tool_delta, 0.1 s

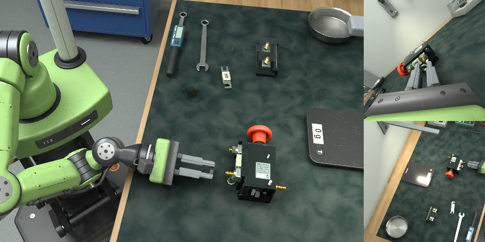R 61 717 395, 98 11 -15, -18 49 -85, 16. Camera 1672, 0 80 59, 100 0 0

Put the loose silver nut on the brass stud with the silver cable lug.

R500500502500501485484
